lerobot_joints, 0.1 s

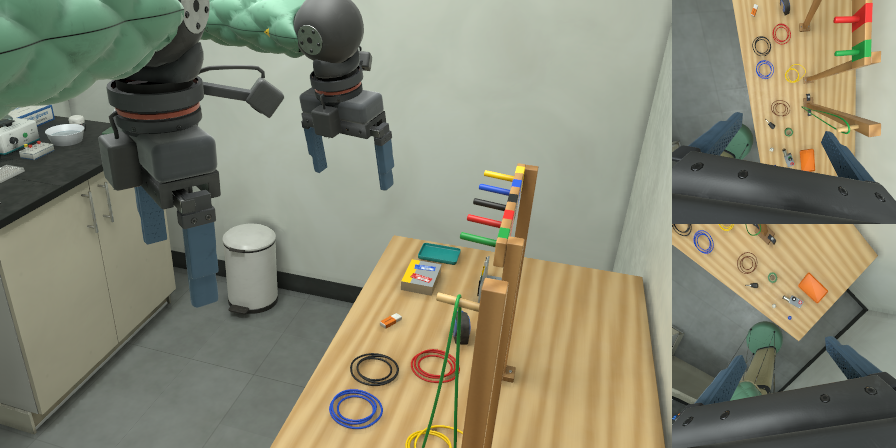R joints 6 124 18 124 -49 89 -142, 497 -408 1522, 0 0 -100, 0 -100 0, 110. L joints 117 8 -101 77 -74 86 -94, 836 -172 1445, 20 2 -98, 32 -95 5, 110. Torso joints 859. Camera 357 -880 1799, 48 75 -46, 84 -54 0
{"right_j1.pos": 6.1, "right_j2.pos": 123.7, "right_j3.pos": 18.1, "right_j4.pos": 124.5, "right_j5.pos": -49.2, "right_j6.pos": 88.9, "right_j7.pos": -142.1, "right_grip.pos": 100, "left_j1.pos": 116.6, "left_j2.pos": 7.5, "left_j3.pos": -100.9, "left_j4.pos": 77.3, "left_j5.pos": -74.2, "left_j6.pos": 85.6, "left_j7.pos": -93.6, "left_grip.pos": 100, "t1.pos": 858.5}

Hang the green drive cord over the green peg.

{"right_j1.pos": 6.2, "right_j2.pos": 123.7, "right_j3.pos": 18.2, "right_j4.pos": 124.4, "right_j5.pos": -49.1, "right_j6.pos": 88.9, "right_j7.pos": -142.1, "right_grip.pos": 100, "left_j1.pos": 116.5, "left_j2.pos": 2.1, "left_j3.pos": -102.2, "left_j4.pos": 74.0, "left_j5.pos": -75.9, "left_j6.pos": 83.4, "left_j7.pos": -86.5, "left_grip.pos": 64, "t1.pos": 857.9}
